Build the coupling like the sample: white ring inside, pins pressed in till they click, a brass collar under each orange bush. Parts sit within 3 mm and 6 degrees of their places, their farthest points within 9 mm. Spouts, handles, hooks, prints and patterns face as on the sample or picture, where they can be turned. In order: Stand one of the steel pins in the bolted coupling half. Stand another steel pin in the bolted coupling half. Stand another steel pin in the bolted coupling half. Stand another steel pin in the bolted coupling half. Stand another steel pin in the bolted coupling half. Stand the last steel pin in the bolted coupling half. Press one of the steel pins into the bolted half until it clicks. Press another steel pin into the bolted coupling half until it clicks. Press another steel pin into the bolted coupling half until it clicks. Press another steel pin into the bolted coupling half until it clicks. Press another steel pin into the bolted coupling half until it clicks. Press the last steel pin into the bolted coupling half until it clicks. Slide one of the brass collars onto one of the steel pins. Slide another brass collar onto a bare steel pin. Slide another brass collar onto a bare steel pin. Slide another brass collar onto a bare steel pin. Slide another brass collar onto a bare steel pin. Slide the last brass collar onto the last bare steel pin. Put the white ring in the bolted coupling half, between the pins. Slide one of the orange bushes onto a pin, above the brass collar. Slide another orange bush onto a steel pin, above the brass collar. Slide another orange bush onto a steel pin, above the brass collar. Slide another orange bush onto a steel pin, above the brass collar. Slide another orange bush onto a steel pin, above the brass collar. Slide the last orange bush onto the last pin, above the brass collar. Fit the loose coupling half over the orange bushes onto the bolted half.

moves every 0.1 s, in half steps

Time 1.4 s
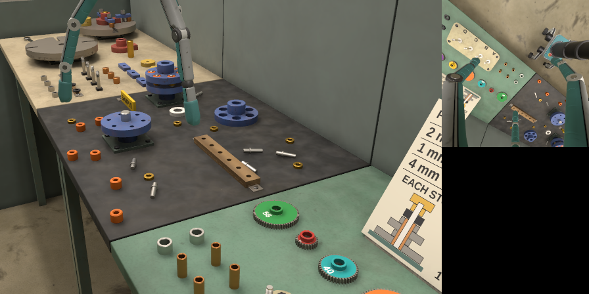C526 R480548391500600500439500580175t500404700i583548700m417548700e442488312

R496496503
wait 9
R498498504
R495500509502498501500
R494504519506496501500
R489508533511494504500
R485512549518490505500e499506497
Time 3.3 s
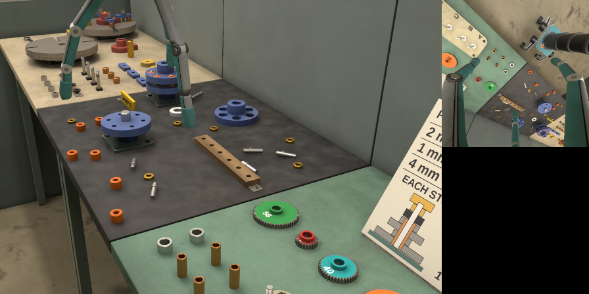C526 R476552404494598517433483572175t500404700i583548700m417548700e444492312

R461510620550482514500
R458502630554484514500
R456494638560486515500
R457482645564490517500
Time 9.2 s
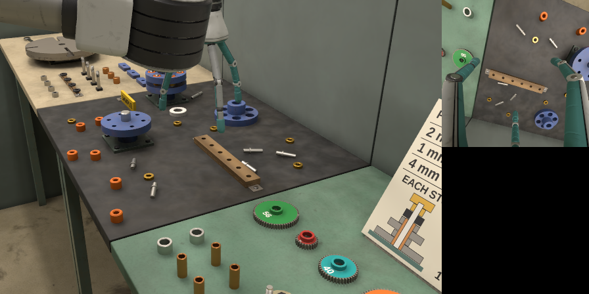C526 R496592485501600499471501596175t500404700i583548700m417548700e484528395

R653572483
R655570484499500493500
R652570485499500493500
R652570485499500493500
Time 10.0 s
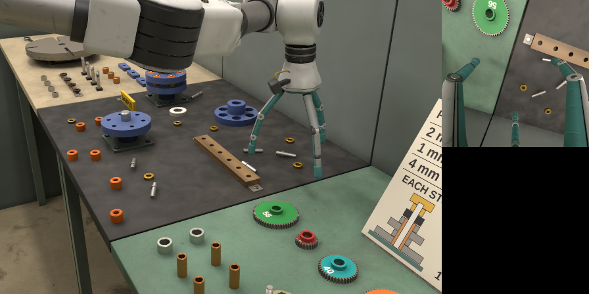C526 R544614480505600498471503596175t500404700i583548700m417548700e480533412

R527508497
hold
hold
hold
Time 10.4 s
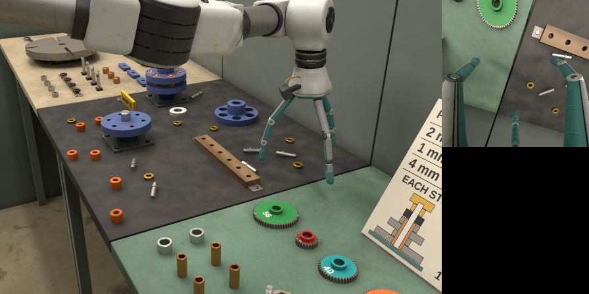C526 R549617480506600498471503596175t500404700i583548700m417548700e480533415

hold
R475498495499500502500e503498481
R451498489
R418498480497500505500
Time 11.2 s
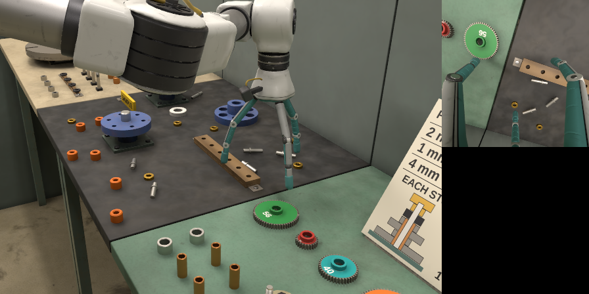C526 R526617474501600497471504596175t500404700i583548700m417548700e482536396

R362498465496500511500
R382498470496500511500
R408498477
R443498487
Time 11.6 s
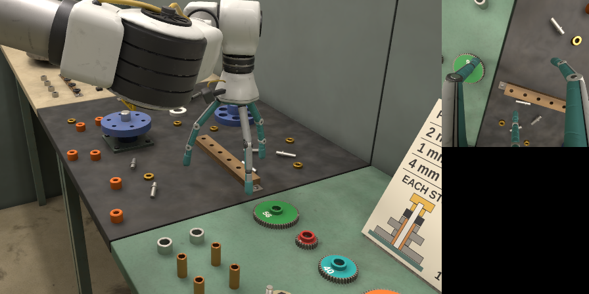C526 R508617469497600495471504596175t500404700i583548700m417548700e482536386

hold
hold
hold
hold
R489512494
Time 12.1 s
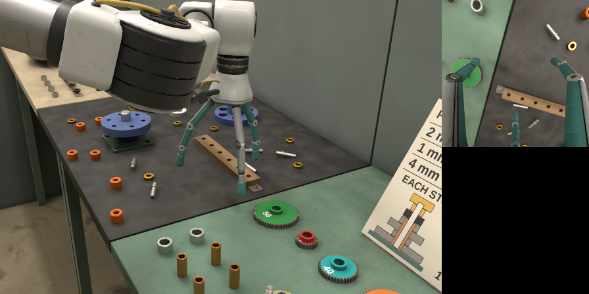C526 R506617468496600495471504596175t500404700i583548700m417548700e482537384

R482524490
R483534489
R489532492
R495522497
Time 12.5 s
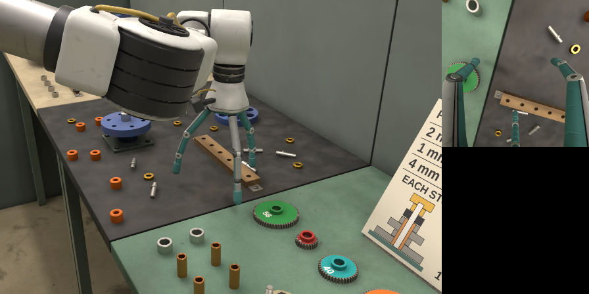C526 R504622467496600495471504596175t500404700i583548700m417548700e481539383

R497512501
R504508505
R513508509499500502500
R518508517
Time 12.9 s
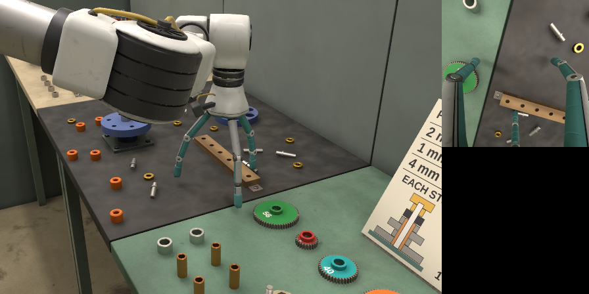C526 R505623468497600496471503596175t500404700i583548700m415548699e481539383

R521508520
R517506523
R517504523m505499502
R513502526
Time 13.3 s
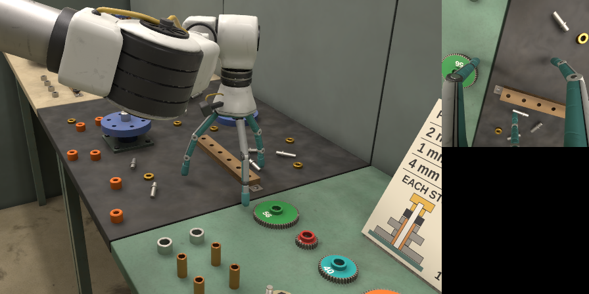C526 R509624471496600496471503596175t500404700i583548700m413549698e481540387

R511498526m506499502
R509482521m501500500
R507470513m499500500
R512460511
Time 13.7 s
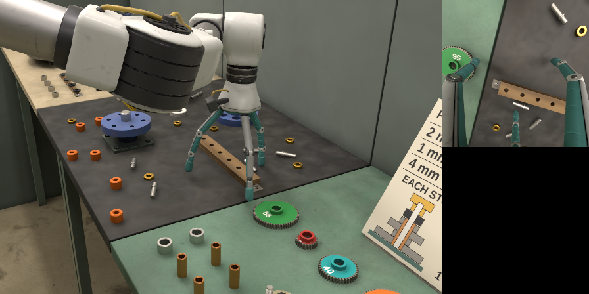C526 R510623474495600495471504596175t500404700i583548700m418548700e481539392

R516462513
R512472511
hold
hold
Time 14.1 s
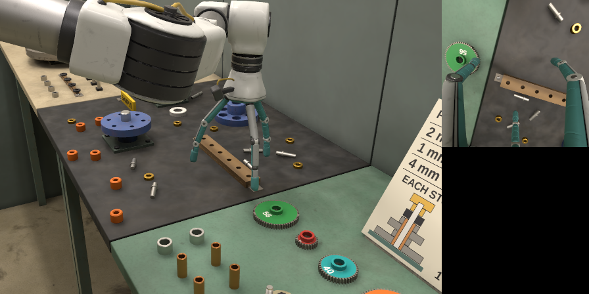C526 R513619476495600495471504596175t500404700i583548700m417548700e482538394

hold
hold
hold
R478496502
R461496501
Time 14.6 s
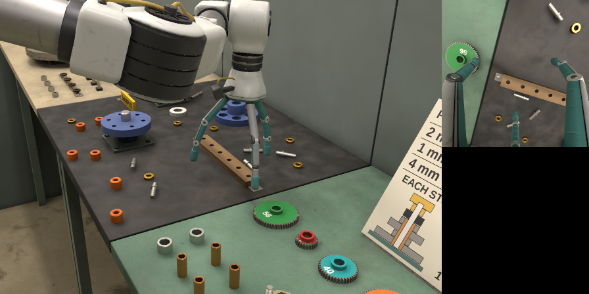C526 R512618476495600495471503596175t500404700i583548700m417548700e482537394

R440498501e500504484
R429500500e500502479
R434508500
R447516501
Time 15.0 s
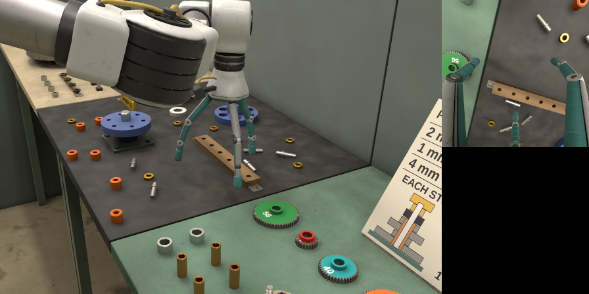C526 R503618476496600495471504596175t500404700i583548700m417548700e482538391

R466522500
R481524501
R491518500
R497510501
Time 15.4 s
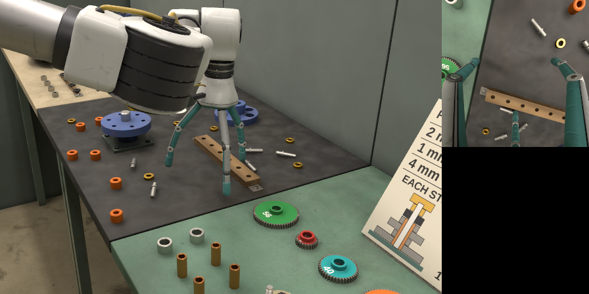C526 R499622476495600495471504596175t500404700i583548700m417548700e481540391

R504506505
R511508508
R518508512
R523506513
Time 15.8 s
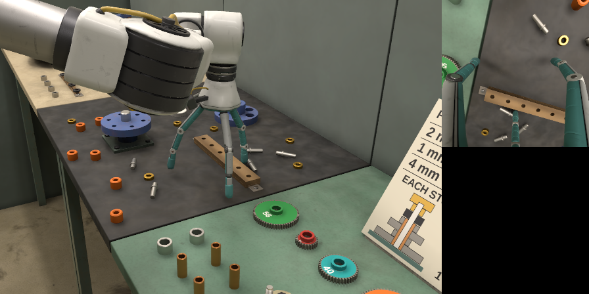C526 R500624477495600495471504596175t500404700i583548700m417548700e481541392

R526502512
R526498512
R529496509
R528496506
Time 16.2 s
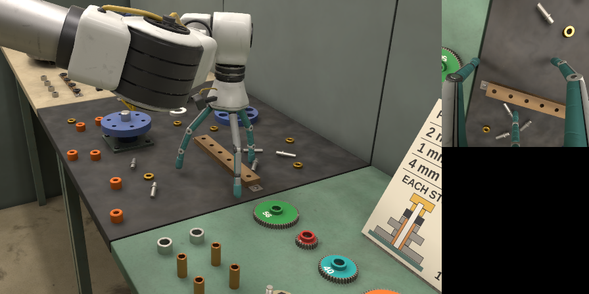C526 R505624479495600495471504596175t500404700i583548700m417548700e481540395

R529496505
R526496503
R519486503
R509474500
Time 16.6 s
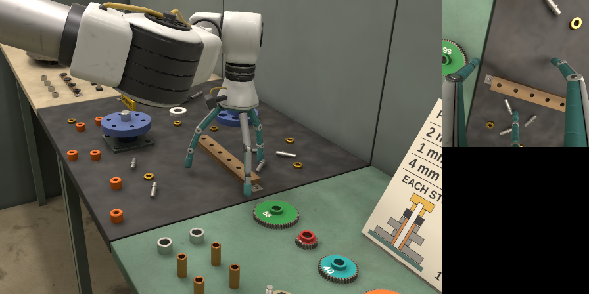C526 R510624479495600495471503596175t500404700i583548700m417548700e481540397

R502464501
R498460499
R497470501
hold
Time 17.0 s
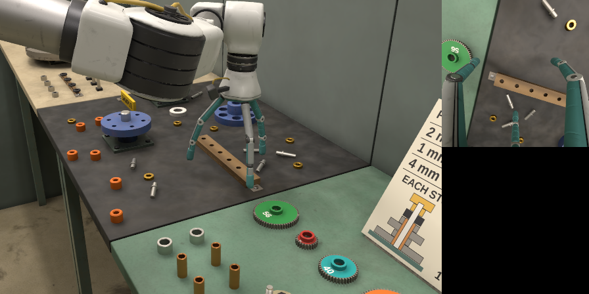C526 R511619479495600495471503596175t500404700i583548700m417548700e482538397

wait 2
R497496501
hold
R509496500
R529498502502500496500
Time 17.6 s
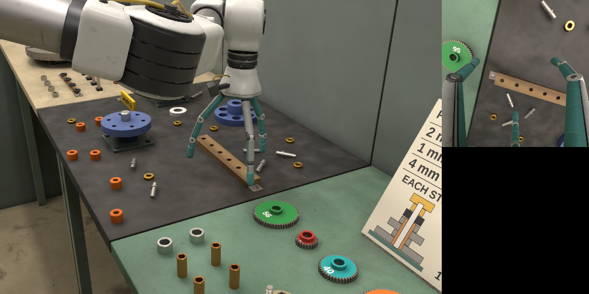C526 R511618479495600495471503596175t500404700i583548700m417548700e482537397

R560498503504500493500
R594498508506500489500
R619498508507500488500
R632498509508500486500e497484555
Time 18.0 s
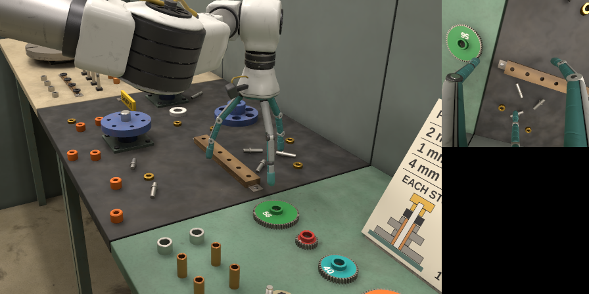C526 R524618481499600497471502596175t500404700i583548700m417548700e481537401

R623498508506500485500
R604496507506500485500
R571496504
hold
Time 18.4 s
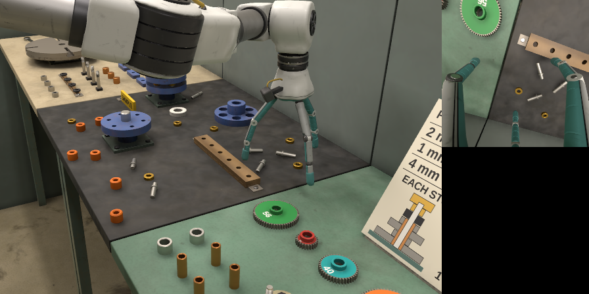C526 R542619482505600500471501596175t500404700i583548700m417548700e481534409

R515494501502500496500
R503496499
R498496499
hold
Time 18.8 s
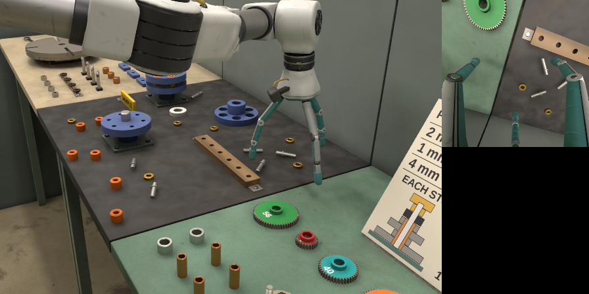C526 R544618482507600501471501596175t500404700i583548700m417548700e481534410

R491498500
R472498496499504502500
R445496493498510504500
R406496485497520510500
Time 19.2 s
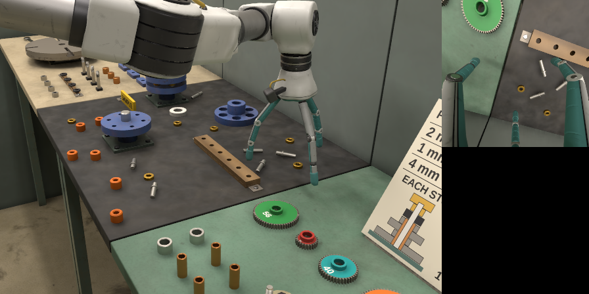C526 R543618482506600501472501596175t500404700i583548700m417548700e481535408

R373496478496526511500
R350496475494530515500e505514425
R347496475494530515500e503512433
R366496479494526515500
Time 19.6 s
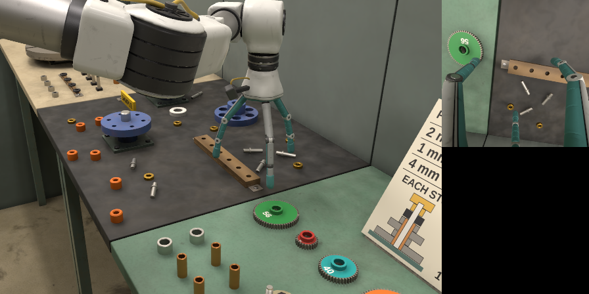C526 R521618478500600498487502599175t500404700i583548700m417548700e482537396

R393498483495522513500
R433496489
R464498494
hold
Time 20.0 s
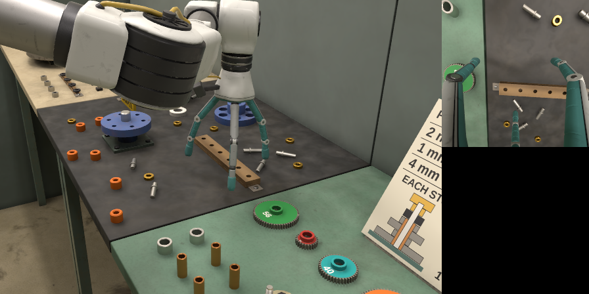C526 R507618476495600497496503600175t500404700i583548700m417548700e482538391

R493498501
hold
hold
R521496500499500497500
R547496501498500495500
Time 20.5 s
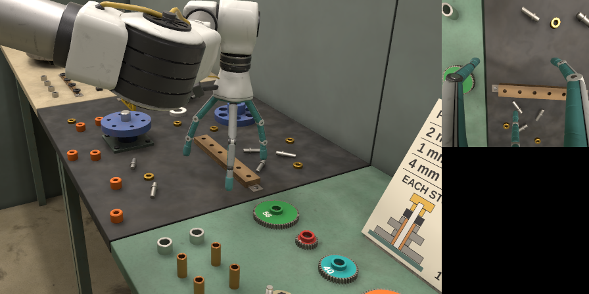C526 R507618476494600496496503600175t500404700i583548700m417548700e482539391

R586498501500500491500
R615498502501500487500
R634498501501500485500
R639496501500500484500
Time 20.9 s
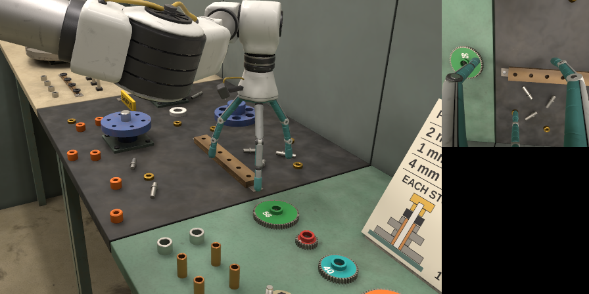C526 R523618476499600496497504600175t500404700i583548700m417548700e482537397

R620496502501500487500
R593496501500500488500
R557496499
hold
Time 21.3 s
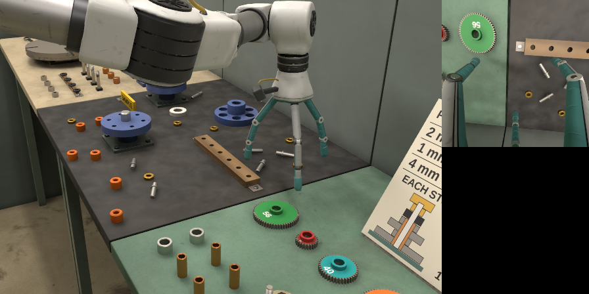C526 R540618476504600496497504600175t500404700i583548700m417548700e481536406

hold
hold
hold
hold
R496512500
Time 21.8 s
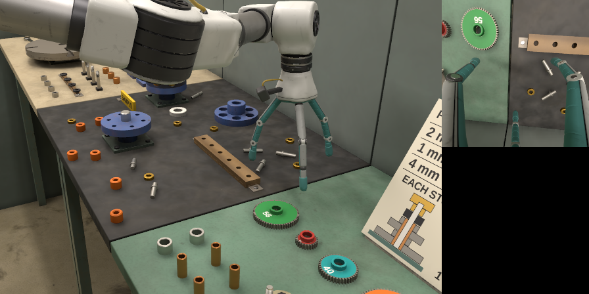C526 R542618476506600496497504600175t500404700i583548700m417548700e481536406

R496526500
R495534502e494508511
R495532502e494510511
hold
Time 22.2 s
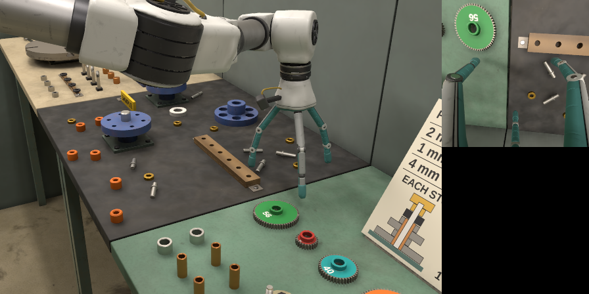C526 R542622476506600496497504600175t500404700i583548700m417548700e481537407

R498508499
R506500494
R515498490
R523498487
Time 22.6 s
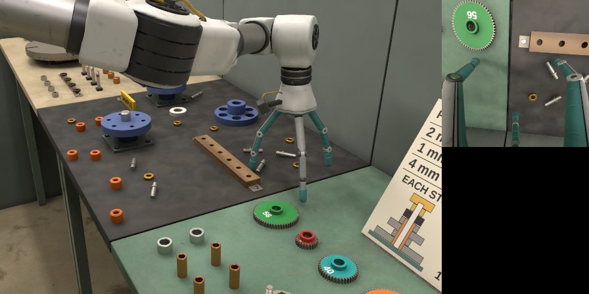C526 R543624476506600496497504600175t500404700i583548700m417548700e480537407

R527496488
R531496490
R529494493
R515480497
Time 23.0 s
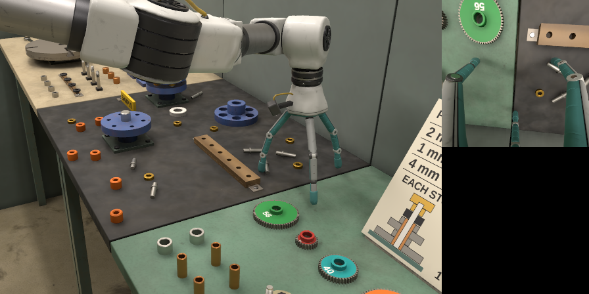C526 R548624474505600496497504600175t500404700i583548700m417548700e480537411

R497466501
R475458509
R459462512
R463474514
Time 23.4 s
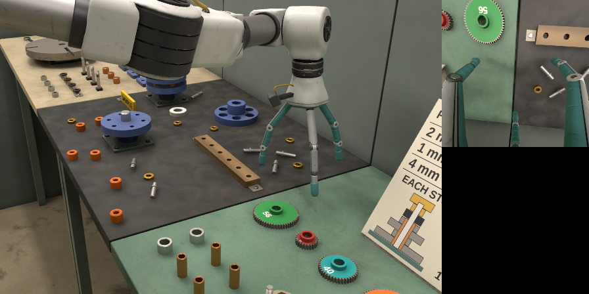C526 R547620474506600496497504600175t500404700i583548700m417548700e481535409

R475486509
R489494503500500500500
hold
hold
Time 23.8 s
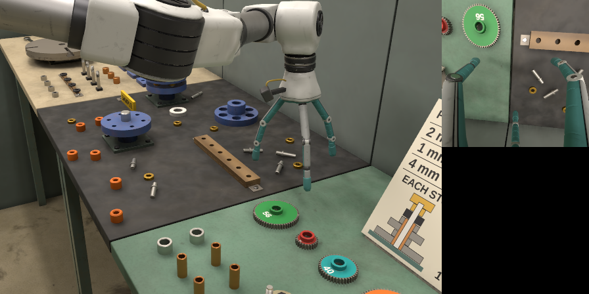C526 R544618476506600496497504600175t500404700i583548700m417548700e481535407

hold
hold
R475494512500502500500
R454490525500504500500
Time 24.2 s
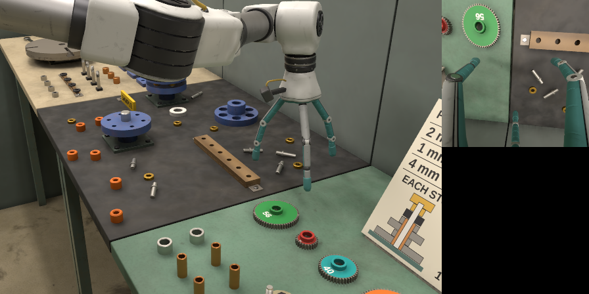C526 R544618476506600497497504600175t500404700i583548700m417548700e481535407

R420486545500506500500e499500493
R395480559501508498500
R375478570501510498500
R366476575500512500500
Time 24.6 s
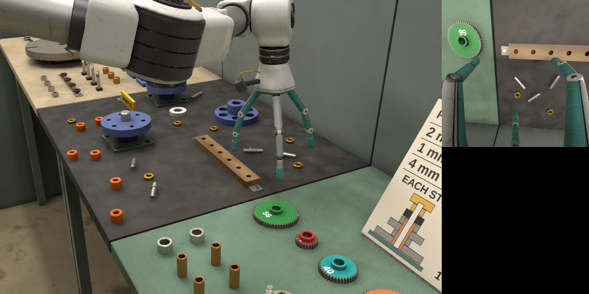C526 R532616483506600497500503600175t500404700i583548700m417548700e481535405

R361476579500514500500
R361476579500514500500
R364478578502512501500e489508544
R371478573502512501500
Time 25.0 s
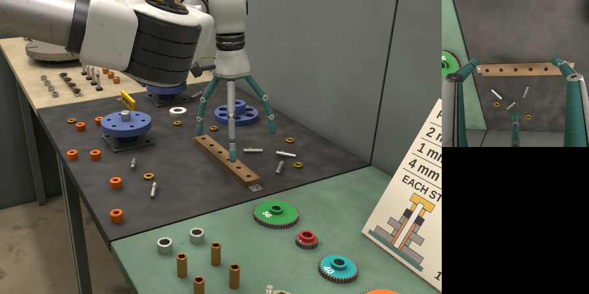C526 R509613497507600496508503600175t500404700i583548700m417548700e480538410

R390480563502510501500
R414484549
R447490530500504500500
R472494514
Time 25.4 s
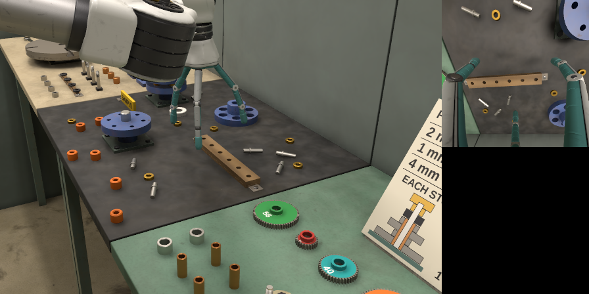C526 R494610505506600497513502599175t500404700i583548700m417548700e478538416

hold
hold
hold
B501500500
